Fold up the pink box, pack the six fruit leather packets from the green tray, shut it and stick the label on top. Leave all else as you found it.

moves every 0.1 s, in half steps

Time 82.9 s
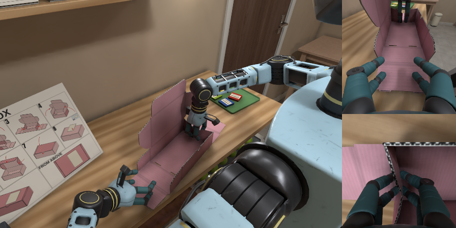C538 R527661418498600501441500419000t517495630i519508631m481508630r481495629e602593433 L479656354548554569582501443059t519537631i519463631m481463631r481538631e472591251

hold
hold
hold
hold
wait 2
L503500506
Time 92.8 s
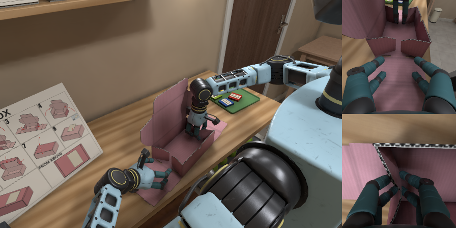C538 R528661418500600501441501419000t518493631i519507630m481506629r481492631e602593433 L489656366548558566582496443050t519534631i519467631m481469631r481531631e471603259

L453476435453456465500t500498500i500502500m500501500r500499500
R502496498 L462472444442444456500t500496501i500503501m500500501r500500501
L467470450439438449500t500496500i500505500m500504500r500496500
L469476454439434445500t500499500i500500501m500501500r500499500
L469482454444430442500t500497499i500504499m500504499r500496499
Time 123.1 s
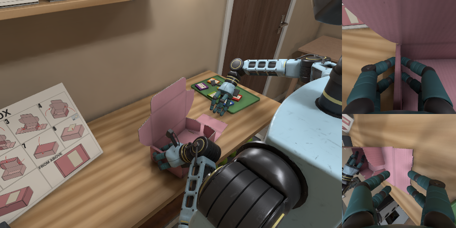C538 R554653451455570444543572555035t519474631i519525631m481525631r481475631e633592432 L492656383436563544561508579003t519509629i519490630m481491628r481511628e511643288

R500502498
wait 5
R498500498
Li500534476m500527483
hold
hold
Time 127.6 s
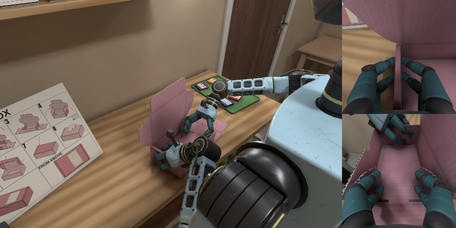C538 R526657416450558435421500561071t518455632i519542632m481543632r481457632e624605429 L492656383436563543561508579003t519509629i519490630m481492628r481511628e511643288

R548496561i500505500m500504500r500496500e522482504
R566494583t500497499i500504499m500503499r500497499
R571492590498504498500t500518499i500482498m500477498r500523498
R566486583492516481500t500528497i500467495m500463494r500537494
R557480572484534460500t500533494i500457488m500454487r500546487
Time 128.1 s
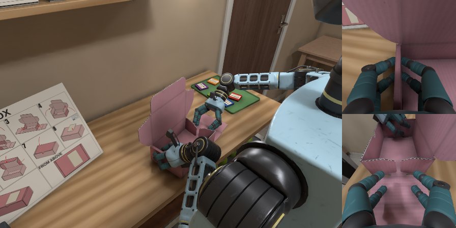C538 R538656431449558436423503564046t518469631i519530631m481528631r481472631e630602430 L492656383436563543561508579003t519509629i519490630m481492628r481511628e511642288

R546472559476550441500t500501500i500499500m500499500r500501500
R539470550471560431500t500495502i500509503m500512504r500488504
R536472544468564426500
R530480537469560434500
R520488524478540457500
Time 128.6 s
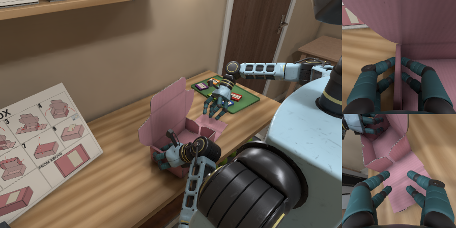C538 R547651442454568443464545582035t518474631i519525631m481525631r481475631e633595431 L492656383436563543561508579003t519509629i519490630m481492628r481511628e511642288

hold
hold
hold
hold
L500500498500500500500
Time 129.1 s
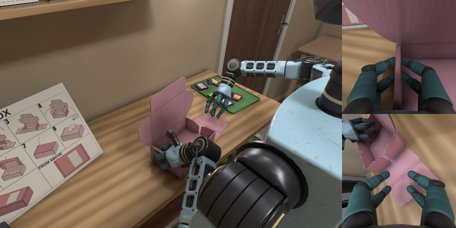C538 R548651443456569443475552582035t518474631i519525631m481525631r481475631e633594431 L492656383436563543561508579003t519509629i519490630m481492628r481511628e511642288

hold
hold
L500500498
hold
hold
R509498507490518485500 L500504496499500506500
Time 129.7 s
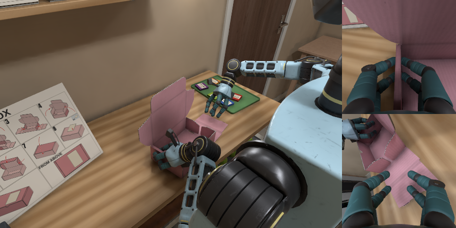C538 R548651444455569443475552582035t518474631i519525631m481525631r481474631e633594431 L492656383436564544561507579003t518509629i519490630m481491628r481511628e511642288

R524494525472544463500 L499510494501498510500
R534494538459566445500 L499512494
R538498544454576439500
R528508535459566445500
R516522520468550458500 L501512494501500508500t500479488i500532478m500527481
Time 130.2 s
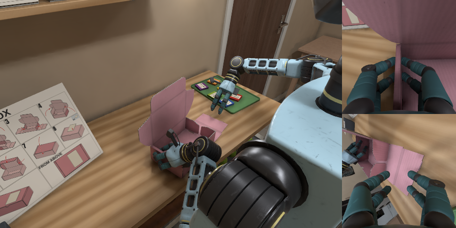C538 R554650451455569443526571566035t518474631i519525631m481526631r481474631e633593432 L492656383435563543561508579003t518509629i519490630m481492628r481511628e511642288

R507524507481530474500
R502516500491516487500
R500506498
R500500498500502498500
hold
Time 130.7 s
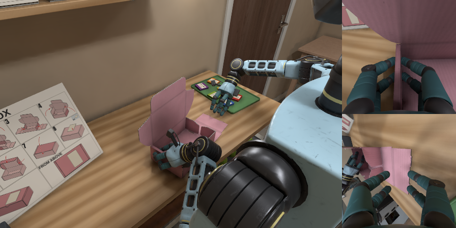C538 R555654452455569443543572554035t518474631i519525631m481526631r481474631e632594432 L492656383435563543561509579003t519509629i519490630m481492628r481511628e511643288

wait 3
R498498496
hold
R498498496
hold
hold
R497508494504500498500
R493518491507500495500
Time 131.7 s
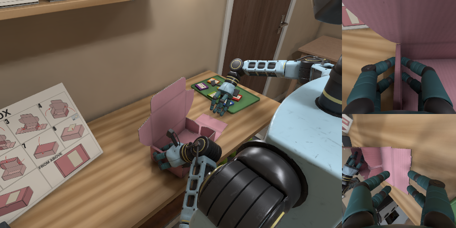C538 R555654451456570444543571555035t518474631i519525631m481526631r481474631e632594432 L492656383435563543561509579003t519509629i519490630m481492628r481511628e511643288

R491526489509498493500
R489526489509498493500
R489520487
R490510485
R490502485
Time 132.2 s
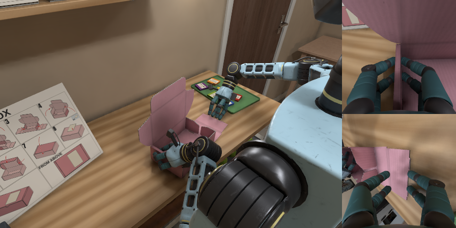C538 R553659449459574447545567559035t518474631i519525631m481525631r481474631e631595432 L492656383435563543561509579003t519509629i519490630m481492628r481511628e511643288

R490500485
R491500487
hold
R495500491500500500500
hold
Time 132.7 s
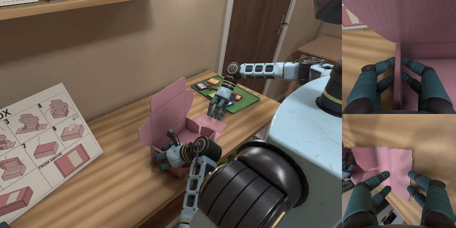C538 R552658448459575447546567559036t518474631i519526631m481526631r481474631e631595432 L492656383435563543561509579003t519509629i519490630m481492628r481511628e511642288

R497496494
R497492494
R497488494
R497486494i500498500
R497484494m500498500 L498510496
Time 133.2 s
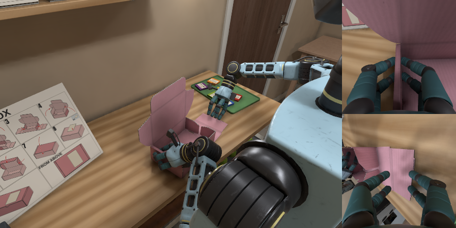C538 R552657448459575447546567559038t518474631i519528631m481528632r481474631e632594432 L492656383435563543561509579003t519509629i519490630m481492628r481511628e511643288

R497482494i500497500
R495480493i500496500m500497499
R495480491m500496499
R493478489i500495499e504484502
R491476487m500495499e504484502
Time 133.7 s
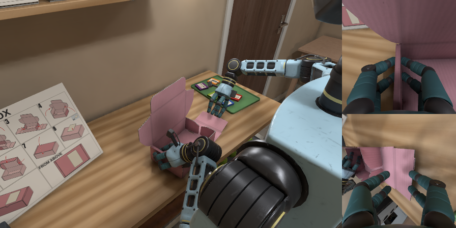C538 R551653448459575448546566559038t518474631i519528632m481528631r481474631e633593432 L492656383435563543560509579003t519509629i519490630m481492628r481511628e511643288

R490472483i500494499e504486502
R486470480m500494499e504490500
R481470474i500493499e502494500
R477470469m500494499
R472474463i500493499m500494499
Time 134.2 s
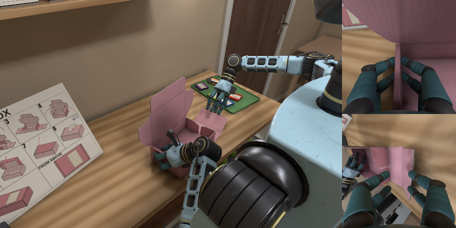C538 R549647445459575448546566559036t518474631i519526631m481526631r481474631e634590432 L492656383435563543560509579003t519509629i519490630m481492628r481511628e511642288

R468480456
R465488452m500496500
R465496452
R474500463i500503501m500503502
Ri500506502m500507503
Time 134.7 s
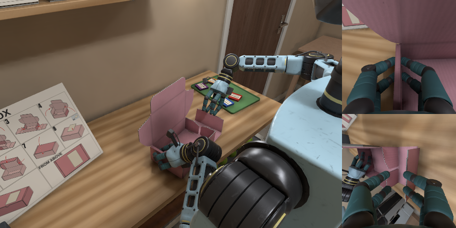C538 R543644438459575448546566559026t518474631i519516629m481516629r481474631e633590433 L492656383435563543560509579003t519509629i519490630m481492628r481511628e511643288

Ri500509503m500510503
R497506494i500511503m500512503
Ri500512503m500513503
Ri500513503m500514503
Ri500514503m500515503
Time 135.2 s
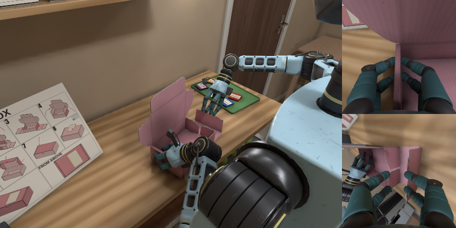C538 R543643437459575447546567559028t518474631i519519629m481518629r481474631e633590433 L492656383435563543560509579003t519509629i519490630m481492628r481511628e511643288

R498508496i500515503m500517503
Ri500516503m500518503
Ri500517503m500518503
Ri500517503m500518503
Ri500518503m500519503
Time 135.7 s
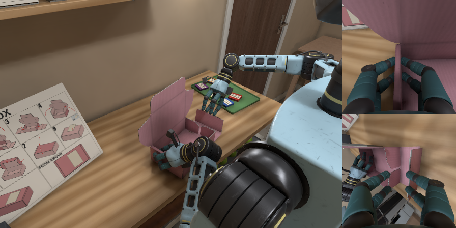C538 R543643437459575448546567559032t518474631i519522630m481522630r481474631e633589433 L492656383435563543560509579003t519509629i519490630m481492628r481511628e511643288

hold
Rt500498500i500521503m500522503r500497500
R512512515498500502500t500495500i500525502m500527502r500494500
R532512542496500504500t500498500i500524502m500525502r500498500
R546526559494500503500t500492500i500532499m500533499r500492500
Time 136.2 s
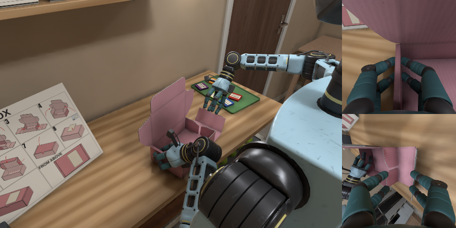C538 R545642440458574448545567559044t518471631i519531632m481531631r481471631e634589433 L492656383435563543560509579003t519509629i519490630m481492628r481511628e511643288

R546546557i500527498m500529498
R536554544494500503500i500507498m500509498
R523560527496500504500i500488500m500488500
R504552502496500504500i500483501m500482501
R486538480495500506500m500485500
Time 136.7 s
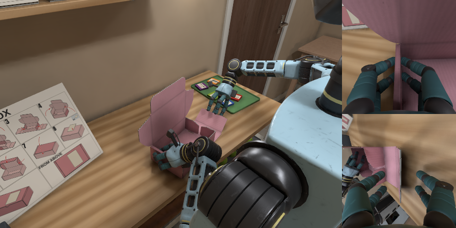C538 R551653448457571444543571556063t518464631i519543631m481544631r481465631e632594432 L492656383435563543560509579003t519509629i519490630m481492628r481511628e511643288

R472520461493500505500i500493500m500492500
R463504450491500507500
R463486452489502509500
R468468458485500512500e500498500
R475450467480502516500
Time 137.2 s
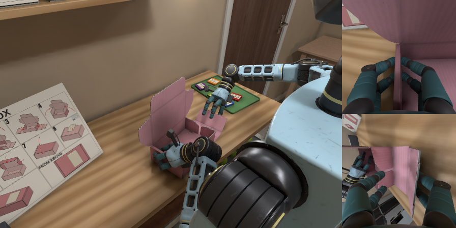C538 R545653440453564439540577551056t518464631i519537631m481537631r481464631e631596431 L492656383435563543560509579003t519509629i519490630m481492628r481511628e511643288

R481438472478504520500
R483436474475506524500m500499500
R481436472471506527500i500499500
R475440467469506529500
R472444461469508529500t500497500i500501500m500501500r500497500
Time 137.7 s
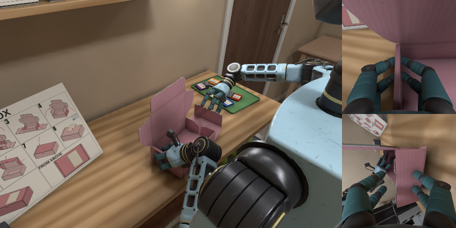C538 R540639433441541431526591533057t518464631i519537631m481538631r481464631e634596431 L492656383435563543560509579003t519509629i519490630m481492628r481511628e511643288

R468456456471508525500t500485500i500514500m500514500r500485500
R468466456476508522500t500483500i500516500m500519500r500483500
R484486476482504514500t500488500m500519499e503532486
R509506509491502509500m500516498e501532486
R530526537m500513498
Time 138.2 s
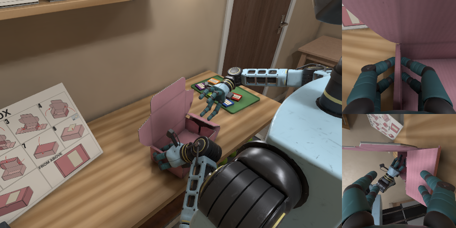C538 R537634430434525429515597520089t518447631i519552631m481553631r481448631e635600429 L492656383435563543560509579003t519509629i519490630m481492628r481511628e511643288

R541542551
R537550548i500501500
R530554537
R518554522502500498500m500501500
R509554511m500496501
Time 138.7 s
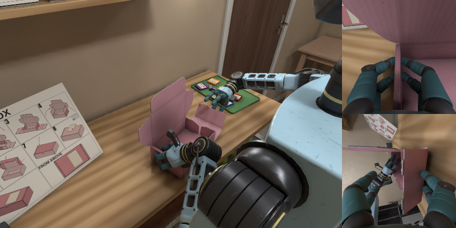C538 R544643438434524429515597519090t518447631i519553631m481562630r481447631e633604428 L492656383435563543561509579003t519509629i519490630m481492628r481511628e511642288

R502542502m500492501
hold
hold
Rm500497500
hold
R500500498
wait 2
R500500498
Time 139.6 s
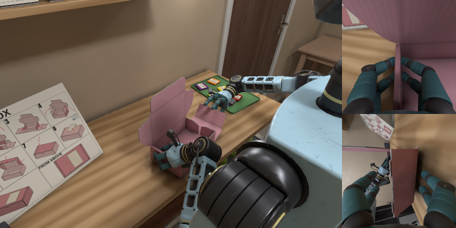C538 R544648438434525429516597520090t518447631i519553631m481553631r481447631e631606427 L492656383435563543560509579003t519509629i519490630m481492628r481511628e511642288

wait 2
R491504489
R484506478
R477504467500502500500
R474496465498504502500e511512491
R477484467498504504500e513510491
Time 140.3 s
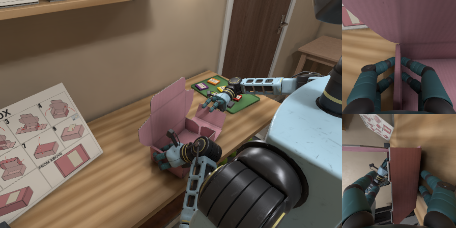C538 R542649435434525429516597520090t518447631i519553631m481553631r481447631e632607426 L492656383435563543560509579003t519509629i519490630m481492628r481511628e511642288

R479472474495502506500
R482464476493502505500
R481462474491500505500
R479464472493500505500m500499501
R477466467493500505500e503512492
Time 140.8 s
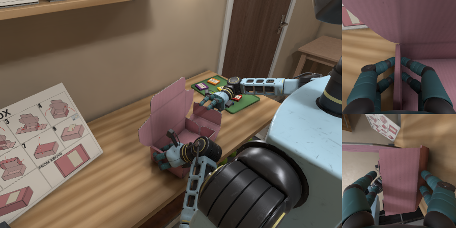C538 R538643430432521429513598516090t518447631i519553631m481554630r481447631e633608426 L492656383435563543560509579003t519509629i519490630m481492628r481511628e511642288

R474472465
R472480463m500497501
R479486472m500496501
Rm500495501
Rm500494501
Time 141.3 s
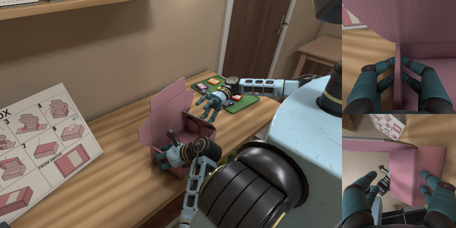C538 R533638424432518429511598514090t518447631i519553631m481556631r481447631e634609425 L492656383435563543560509579003t519509629i519490630m481492628r481511628e511642288

Rm500493501
Rm500493501
Rm500493501
hold
R498504498t500512500i500488500m500487500r500512500
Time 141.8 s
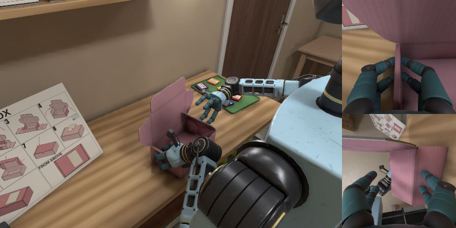C538 R533638424432518429511598514090t518447631i519553631m481553631r481447631e634609425 L492656383435563543560509579003t519509629i519490630m481492628r481511628e511642288

R500508498502502500500
R500514498504504498500t500512500i500489500m500488500r500512500
R502516498504506498500t500505500i500491500m500488500r500504500
R502518500504506496500t500505500i500495500m500494500r500505500
R502518500504506496500i500496500m500494500r500505500
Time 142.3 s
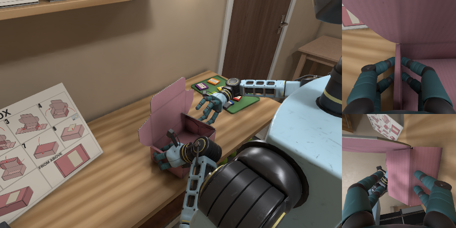C538 R533641424430520431512598516062t518461631i519539631m481541631r481459631e635609424 L492656383435563543560509579003t519509629i519490630m481492628r481511628e511642288

R500518500506506497500t500503500i500496500m500496501
R500518498506506497500t500509499i500486498m500487499r500513498
R500518496508506497500t500501500i500499500m500499500r500501500
R498518496508506497500t500498500
R498518496509506495500
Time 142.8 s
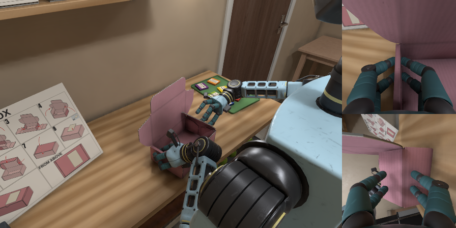C538 R534645424428525435516597520051t518466631i519533631m481533631r481466631e637609424 L492656383435563543560509579003t519509629i519490630m481492628r481511628e511642288

R498518496509506495500m500504501
R496516496513508493500t501500500i500501500m500502501r500499500
R495514493521512488500t500501500
R491510491532516483500r500501500
R489508491542518480500
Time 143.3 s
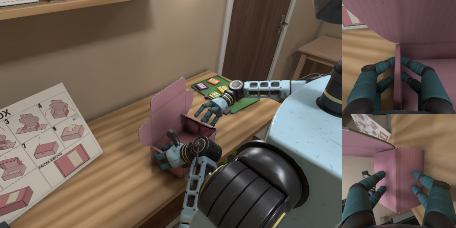C538 R533648424426535442522593528055t519465631i519536631m481537631r481463631e640607424 L492656383435563543560509579003t519509629i519490630m481492628r481511628e511642288

R487506491548520479500t500505500i500495500m500495500r500501500
R485506494552522479500r500501500
R480506496556524480500t500505500i500495500m500495500r500501500
R478506498560524482500t500504500i500495500m500495500r500501500
R478504498560522486500t500505500i500495500m500494500r500501500
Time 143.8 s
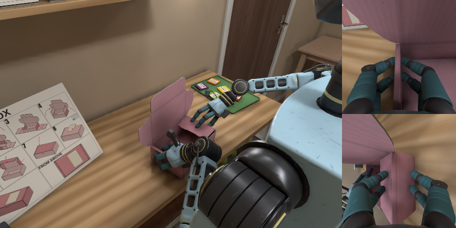C538 R530651423428564474543571556043t519471631i519530631m481531632r481461631e643598426 L492656383435563543560509579003t519509629i519490630m481492628r481511628e511642288

R480504500558520488500t500499500i500494500m500494500r500501500
R482506502555516490500t500499500i500494500m500494500
R481506504553516490500i500494500m500497500
R483506504551514493500t500501500i500498499m500498499
R487504507549514495500t500506499i500492498m500491498r500510500
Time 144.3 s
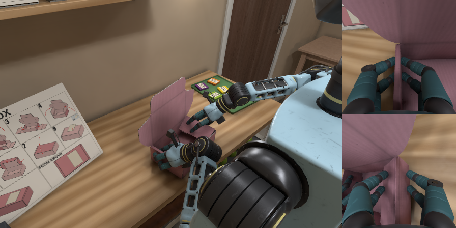C538 R527653424432573506554545571036t519471631i519523631m481525632r481460631e639601427 L492656383435563543560509579003t519509629i519490630m481492628r481511628e511642288

R489506505544512499500i500493498m500491498
R491506505542510504500t500506499i500493498m500491498r500510499e488548481
R494508503540508506500t500506499i500493498m500491498r500510499e495556471
R494508503537508508500t500506499i500493498m500489497r500511498e500560466
R496510502531506507500t500506499i500492498m500489497r500511498e500552466
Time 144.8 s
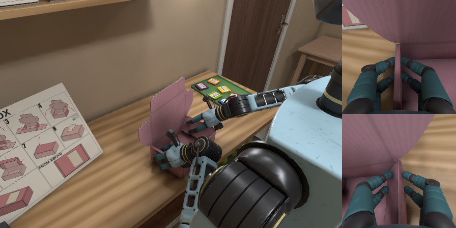C538 R525654426433567532559523577018t519480630i519514629m481518630r481469631e636610423 L492656383435563543560509579003t519509629i519490630m481492628r481511628e511643288

R496512500520504504500t500506499i500492498m500488497r500512498e501540472
R496512500514502499500t500506499i500492498m500488497r500511498e496532477
R496514498513502493500t500506498i500492497m500488496r500510498e490528483
R494516495515502490500t500506498i500491497m500487496r500511498e484530484
R494518495516500486500t500504498i500493497m500490496r500509498e480530484
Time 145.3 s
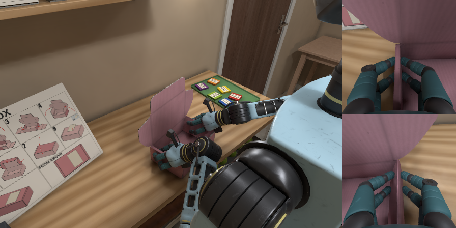C538 R525654426433561543561512579009t519485629i519509628m481513629r481476630e636616419 L492656383435563542560509579003t519509629i519490630m481492628r481511628e511642288

R492520495516500486500t500501500i500497499m500494499r500503500e478530484
R493522493518500486500t500499501i500499500m500497500r500501500
R493522493518500486500t500497501i500501500m500500501r500498500
R493522493517502488500t500496501i500501500m500501500r500497500
R494520495515502492500t500496501i500507501m500507501r500505501
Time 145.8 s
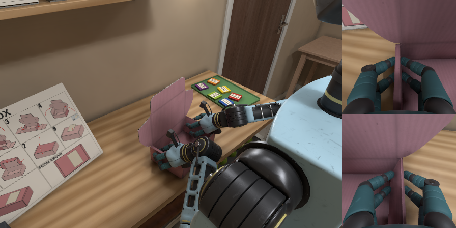C538 R525655426439562549561497579015t519484630i519514630m481514630r481475630e631620417 L492656383435563542560509579003t519509629i519490630m481492628r481511628e511643288

Rt500497501i500507501m500507501r500507501
Ri500505501m500506501r500508501
Rm500503501r500508501
R502502504500500502500i500500501m500500501
R503496506493500505500i500498500m500499500r500507500
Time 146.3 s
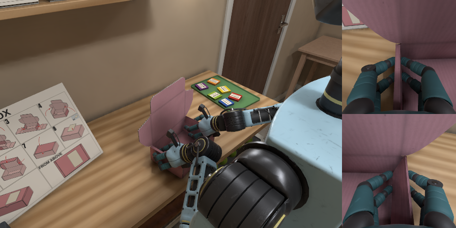C538 R524657425441561552561492579026t519480631i519522631m481522632r481478632e630622416 L492656383435563542560509579003t519509629i519490630m481492628r481511628e511643288

R505490509489500507500r500507499
R505484511489498509500
R505486509489498509500r500507498
Rr500507497
Rr500508497
